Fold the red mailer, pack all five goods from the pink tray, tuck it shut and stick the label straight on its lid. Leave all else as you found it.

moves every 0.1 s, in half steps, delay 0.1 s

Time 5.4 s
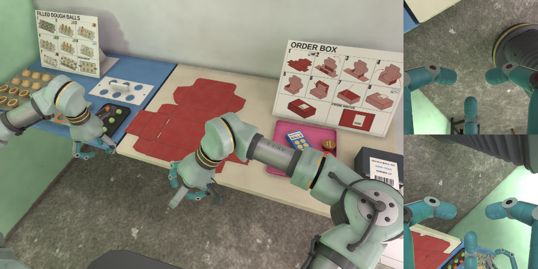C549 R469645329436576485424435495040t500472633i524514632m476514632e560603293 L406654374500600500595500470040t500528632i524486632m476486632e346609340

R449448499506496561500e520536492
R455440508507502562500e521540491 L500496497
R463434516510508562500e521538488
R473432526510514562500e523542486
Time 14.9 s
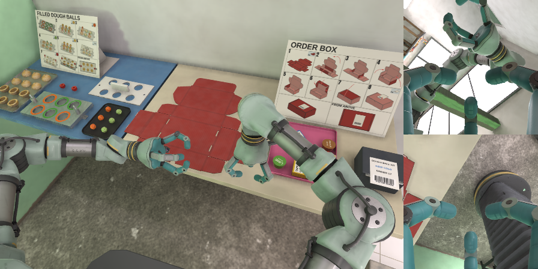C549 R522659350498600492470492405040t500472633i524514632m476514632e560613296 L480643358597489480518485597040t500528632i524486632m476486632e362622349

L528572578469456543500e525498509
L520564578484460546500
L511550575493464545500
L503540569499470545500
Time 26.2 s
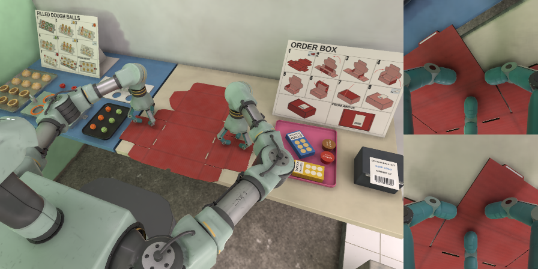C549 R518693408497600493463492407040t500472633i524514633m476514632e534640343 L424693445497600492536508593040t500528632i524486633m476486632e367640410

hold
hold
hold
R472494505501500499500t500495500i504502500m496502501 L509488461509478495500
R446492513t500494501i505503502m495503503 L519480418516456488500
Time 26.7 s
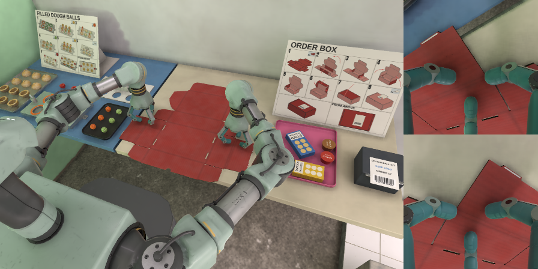C549 R518693408497600493463492407041t500472633i525514633m475514632e534640343 L424693444498600493534507594040t500528632i524486633m476486632e365639410

R420488518504498499500 L526472383522438482500
R409486521506500497500 L528468365523428478500
R405486522506500497500 L533466355523422475500e463444499
R409488524506500497500 L534468356522424476500e493428504
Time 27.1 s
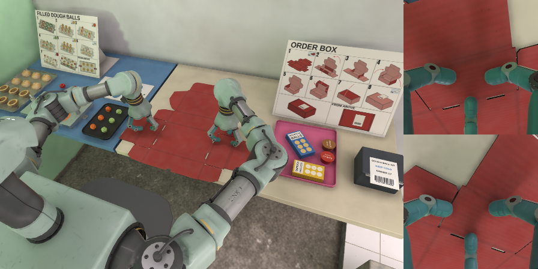C549 R503691412499600496463495407051t500467634i529517635m471517635e528639348 L429688423509599510494491599040t500528632i524485633m476486632e354635409

R415490521t500500501 L534470365520428478500e524430508
R422490520506500500500 L532476375519434479500
R423490518506500500500 L532482383522440479500e582432507
R428496517504500499500 L529492389523446481500e610422502
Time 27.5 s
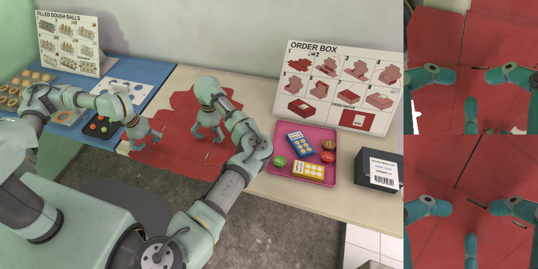C549 R490690416499600498463498407051t500467635i529517635m471517635e521638354 L434684404514596525458483589040t500528632i524485633m476486632e361622411

R445510512504500499500t500499500 L527516399530458479500e637440496
R466524508 L527542410537472478500e660480488
R484528501 L522546437531486484500e632506487
R493518498
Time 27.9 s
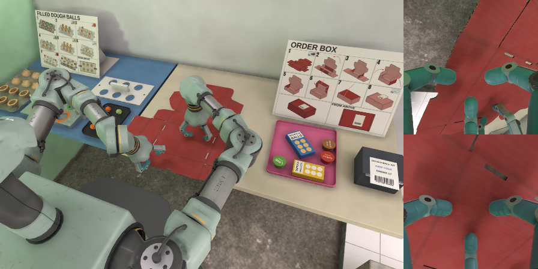C549 R481692418500600500463500407051t500466635i529517635m471517635e515640357 L439688388518587547436474573040t500528632i524485633m476486632e387615409

L504506487506498494500
hold
hold
hold
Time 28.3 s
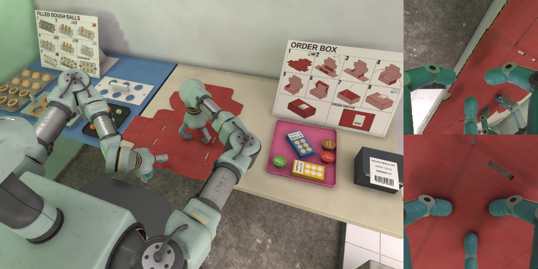C549 R481694418500600500463500407051t500466635i529517635m471517635e515640357 L440690385520584551434473570040t500528632i524485633m476486632e391615408

hold
R501502499m499500500
R501508499
R499514499i501500500
R499518499
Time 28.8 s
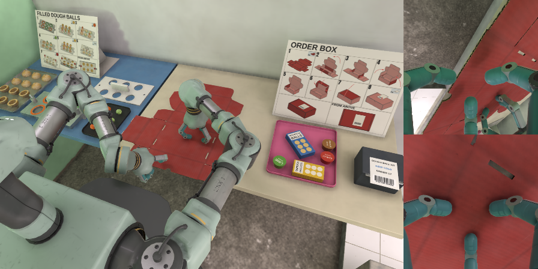C549 R481694418500600500463500407052t500466634i529517634m470517634e515641357 L440690385520584551434473571040t500528632i524485633m476486632e390616408

R500524497t500500501i501500501
R500528497
R500530497
Rt500500502i501499503m500499502
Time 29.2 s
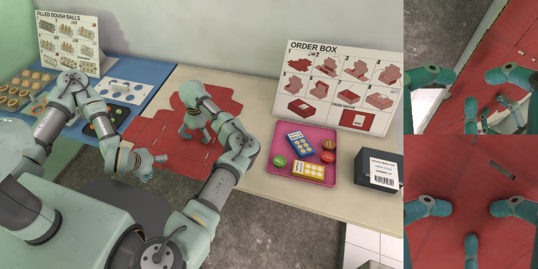C549 R481695419500600501463501407052t500466634i529518633m471518633e515641357 L440690385520584551434473570040t500528632i524485633m476486632e390616408

hold
Ri501499504m499498503
Rt500499503
hold
R500534497t500499503i501498505m499498504 L501512504503500500500
R500536497 L503528511507500499500
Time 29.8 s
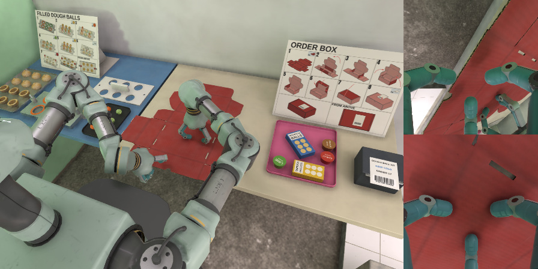C549 R481694419500600501463501407052t500467634i529518633m471518634e515641357 L440690385520584551434473570040t500528632i524485633m476486632e390616408

R499538496m499497504 L504536516509500497500
R500540497t500498503 L505532520510500496500
Ri502498504 L508520523510500496500
Rt500498502 L508510526
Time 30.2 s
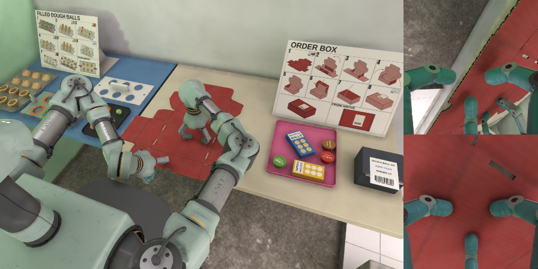C549 R481694419500600501463501407052t500467635i529518634m471518634e515641357 L441695388521581555434470569040t500528632i524485633m476486632e391622408

L508500523504500499500
Ri502497505 L505492517
Rm498496504 L504484510501500499500
Rt500498502 L503476506504500499500
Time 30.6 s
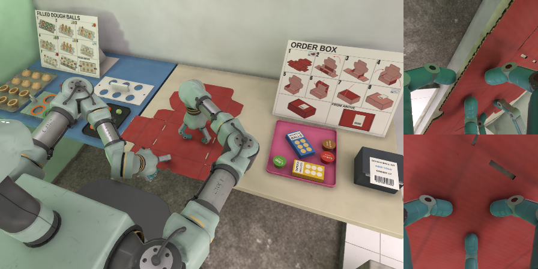C549 R481694419500600501463501407052t500467635i530518634m471518634e515641357 L442695391522579557434469568040t500528632i524485633m476486632e390622409

Rt500499501 L501472504504500499500
L501468504506500497500i500501499
L503464509
L505460511i498502498
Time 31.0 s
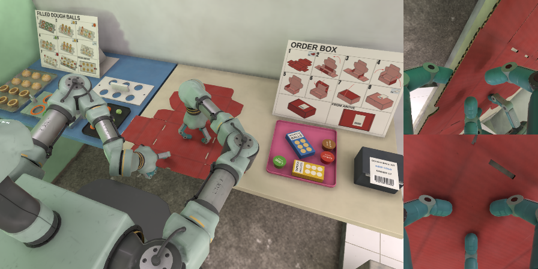C549 R481694419499600501463500407052t500466634i530517634m471517635e514641357 L442691392523577560433468567041t500528632i526484634m476486632e390618408

Rt500499501m497497504 L507458516499500501500e479472501
L508456520496500501500i494504497e469474502
Rt500499500 L509458527494500503500i493505496
Ri502498505 L509460533491500503500i492505496
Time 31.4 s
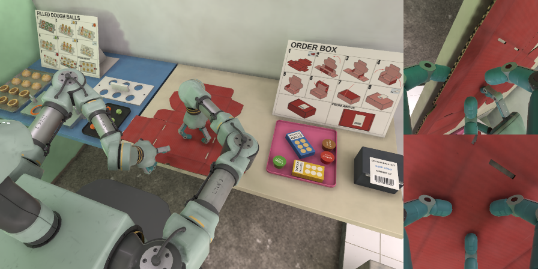C549 R481694419499600500463500407052t500466634i530517634m471517635e514641358 L443684394523577559433468567043t500528632i529483635m476486632e386613408

Rm496497504 L509466547487500504500i491505495
Rt500500501 L507470560481500507500i490505495
Rt500501500 L506478572479500507500i490506495
Ri503499506m496499504 L506488578477502508500
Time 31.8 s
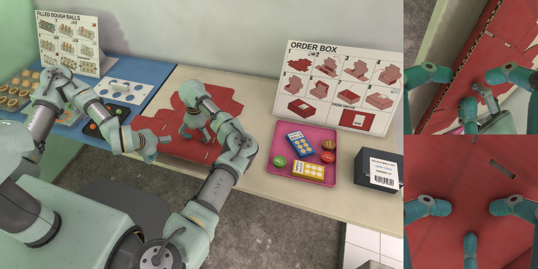C549 R481694419499600500463500407051t500465634i529516634m471515634e514641358 L445679402520582553434472570041t500528632i526484633m476486632e376612409

Rm496501504 L506502578480502508500
Rt500501500i504500506 L506512578481500507500i493506496
Ri504501506 L507524571486500505500
R503540494i505502506 L509530558490500504500i496504498
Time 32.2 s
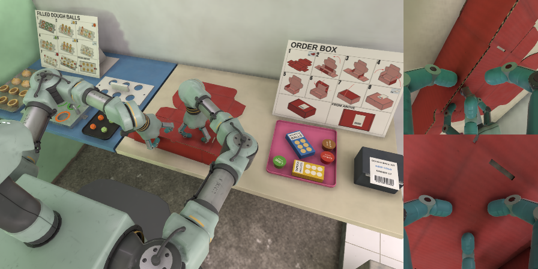C549 R481694419499600500463500407049t500467634i528515634m470513634e514641358 L446679414517589542436477573037t500528632i521487630m476486632e370616410

Rm496504505 L508526540i498504500
Rt500501499i506503506m496505505
Li500504501
Rt500500501m496506505 Li501503501
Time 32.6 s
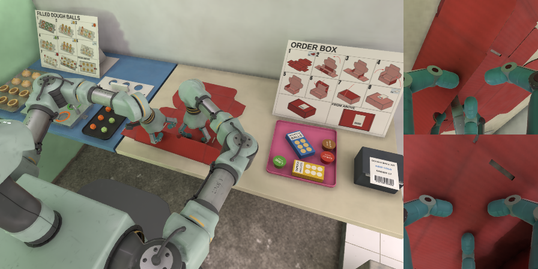C549 R481694419499600500463500407049t500467633i528515634m470513634e514641358 L447682420516591539436479574037t500528632i520487630m476486632e370619411

Rt500499501i506504507m496507505 L496494493
Rt500499502i507504507m496508505 L493482479i502503501
Rt500499500i507504507m496508505 L492472463496500501500i502502502
Ri507504507m496509505 L495468452493500504500i503501502
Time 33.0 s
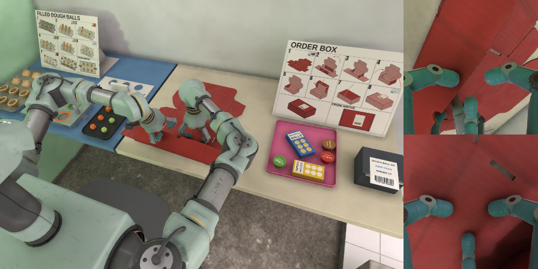C549 R481694419499600500463500407049t500468634i528516634m470514634e514641358 L446680417516591539436479574038t500528632i522489632m476486632e370616410

Ri508505507m496510505 L495470443489500505500
Rt500499501 L496472438486500505500i501499500
Rm496511505 L494480436483500508500i500499500
Rm496511506 L493486440480500508500i499498500e513480496
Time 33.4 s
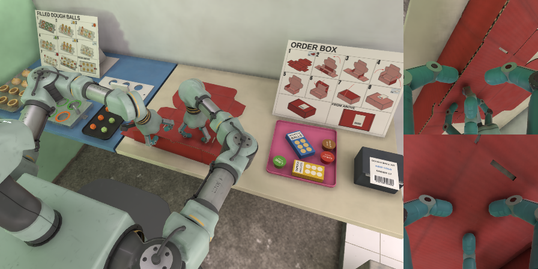C549 R481694419500600500463500407050t500467634i529517634m470515634e514641358 L445675408514593534436482575039t500528632i525489633m476486632e372609409

Ri509505508 L470494460480506508500
Rm496512506 L438500487480514505500i499498499
L411506508480520502500
Rt500498501m496513505 L399506516482522501500
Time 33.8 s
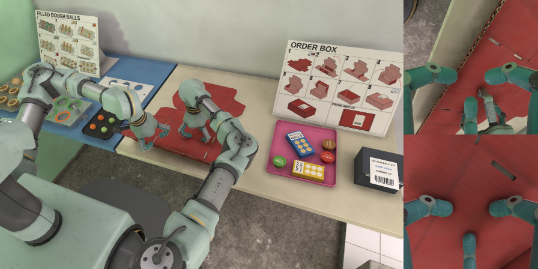C549 R481694419500600500463500407050t500467634i529517634m470515634e514641358 L436674402511597521442489581039t500528632i524486633m476486632e363610409

Ri510505507 L398506518482524501500
L402506516483524502500
Rm496513505 L429506513487518501500
L463502508
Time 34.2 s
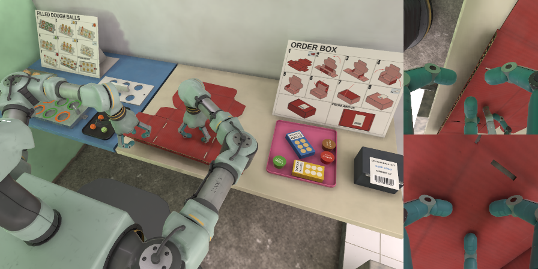C549 R481694420500600500463500407051t500466634i529517634m471517634e514641358 L421676405513599510453497588039t500528632i524486632m476486632e342616406

Rt500498502m495512506
Ri510505508
hold
Rt500498501m494512505
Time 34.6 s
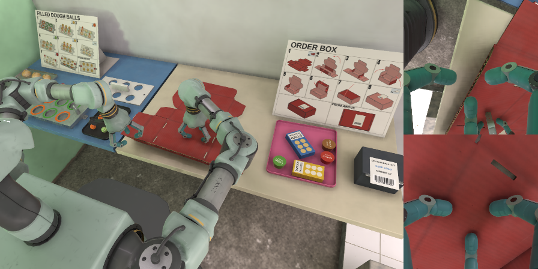C549 R481694420500600501463500407051t500466635i529517635m471517635e514641358 L418676406513599508455499589039t500528632i524486632m476486632e341616406

Ri511505507
L503500500
Rt500499500m493511505 L504500501
L506502503
L504500501
hold
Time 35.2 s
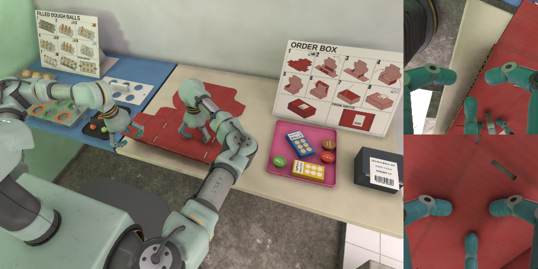C549 R481694420500600500463500407051t500466635i529517635m471517635e514641358 L418676406513599508455499589039t500528632i524486632m476486632e341617406

Ri512505507
Rm492511505
Rt500500499i512506507 L503504503
L504522513500502500500
Rt500501500 L504540524499504501500
Rt500500501 L505552531500506503500
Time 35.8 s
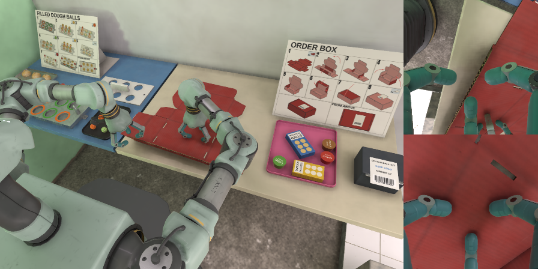C549 R481694420500600500463500407051t500466634i529517635m471517635e514641358 L418680408513599508456499590039t500528632i524486632m476486632e341619406

Ri513506507m492511505 L506554533501506501500
Rm491511505 L506554533500506500500
L506546535500506500500
L508520545
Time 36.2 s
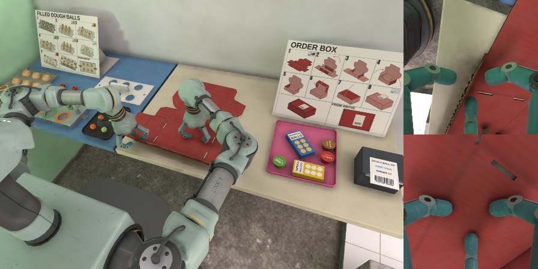C549 R481694420500600500463500407051t500466634i529517634m471517635e514641358 L419689414513599507459499591039t500528632i524486632m476486632e342626407

L514496555
Rt500500501i514506507 L528480561499500501500
Rm490511505 L541478560496500504500
L556480552494500506500
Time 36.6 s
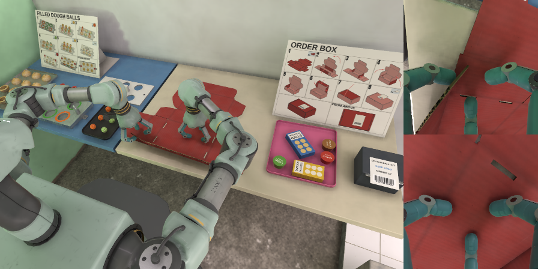C549 R481694420500600500463500407051t500466635i529517635m471517635e514641358 L423687423512599506460500592040t500528632i525485633m476486632e347626408

L564484541494504506500
Rm490510506 L574490526497514506500
Rt500499501 L582496510497526503500i499501500
Ri515506507 L584504492492544500500i499501500
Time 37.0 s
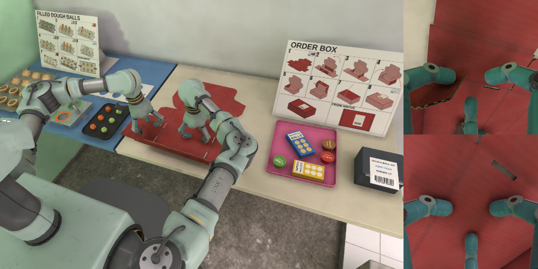C549 R481694420500600501463500407051t500466635i529517635m471518635e514641358 L435685429509600502467501594040t500528632i525486633m476486632e362625411

Rm489510506 L578508477486556497500
L561508472483556494500i498501500
L544506471486552491500
L534506472487548490500
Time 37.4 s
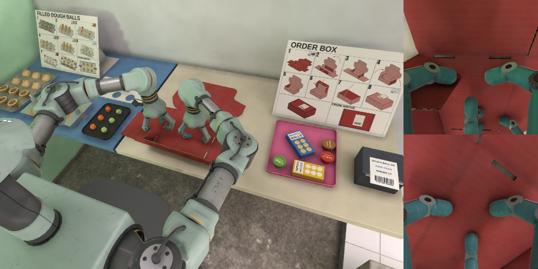C549 R481694420500600501463500407051t500466635i529517635m471518635e514641358 L446687424511599489502511599039t500528632i524487633m476486632e372629411

Ri516506507 L530506471488548487500
L526504469488548481500
Rm488509506 L522502468489550477500
L518502466491552473500i499499500
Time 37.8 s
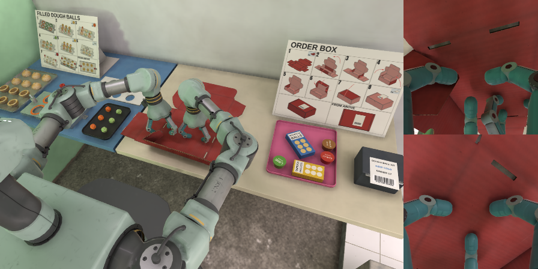C549 R481694420500600501463500407051t500466635i529517635m471517635e514641358 L450687419516597479529516595039t500528632i524487633m476486632e375635410

L515502464488552470500i500499500
L514504456484552466500
Ri517506507 L511506456481548466500i500499500
L506504469486532477500
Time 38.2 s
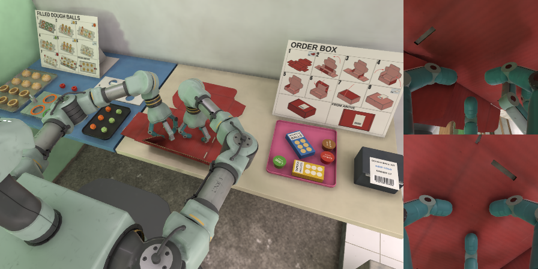C549 R481694420500600501463501407051t500466635i529517634m471517635e514641358 L453688411525590465559515579039t500528632i524486633m476486632e373643409

Rm487509506 L503500492496510493500
L498488516507482513500i500499500
Rt500499500 L495476532514464526500
Ri518506507 L495458538515460527500
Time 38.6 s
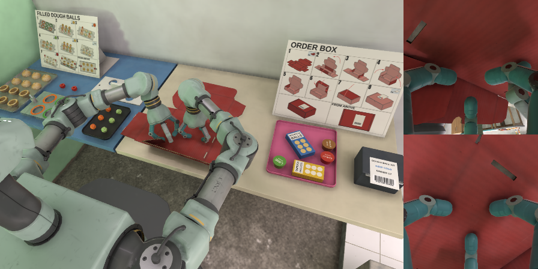C549 R481694420500600501463500407051t500466635i529517634m471517635e514641358 L453687412524591466556515581039t500528632i524486633m476486632e373641410

L497442534514468523500
L502424526510480513500i501500500
Rm486509506 L502422520504484507500
L497446523498466507500
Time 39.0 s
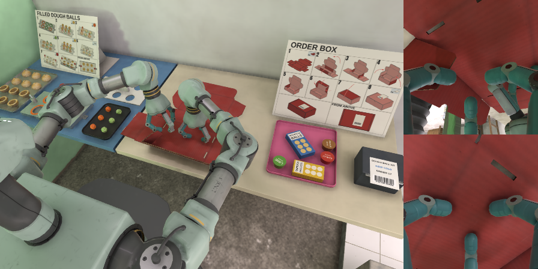C549 R481694419500600500463500407051t500466634i529517634m471517635e514641358 L452675418519595476541514590040t500528632i524486633m476486632e375629411

Rt500500499 L487476529494444508500
Ri519506507 L481496538493428510500
Rt500501500 L478500541494422511500
Rt500500501i519507507 L479502542494422511500
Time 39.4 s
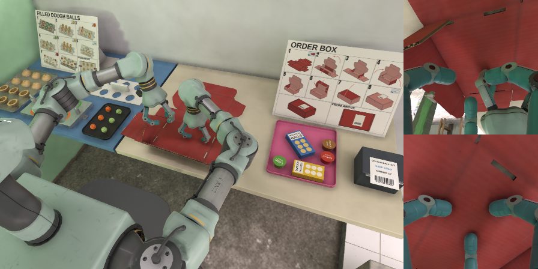C549 R481694419500600500463500407051t500466634i529517634m471517634e514641358 L449673425523596481498519598040t500528632i525486633m476486632e371625411

L481502538494422511500
Rm485510506 L481502541494422511500
Ri520507507 L481502538494422511500
Rt500500501 L481502541494422511500
